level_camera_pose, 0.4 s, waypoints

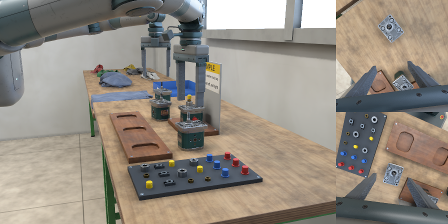R 65 208 971, 0 100 0, -47 0 88, 95. L -55 192 1461, -1 100 -1, 99 1 -10, 95. Base. Camera 368, 0 25 97, 100 1 0
R516552493500600500453500588095 L486548615499600499599501490095 B500500500

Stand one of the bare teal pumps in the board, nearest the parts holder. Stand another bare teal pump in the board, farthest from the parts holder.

R517556496500600500466500594095 L492556647500600501590500544095
